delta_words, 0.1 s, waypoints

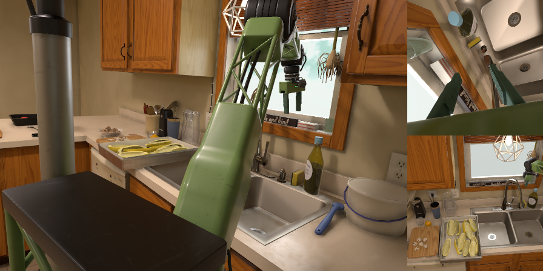R 409 117 1209, 16 99 6, -87 17 -46, 61. Base. Camera 1374, 1 21 98, 100 -6 0

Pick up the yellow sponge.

R right 10 down 34 near 5 tipnear 6 ccw 17 tipright 3 B500500500
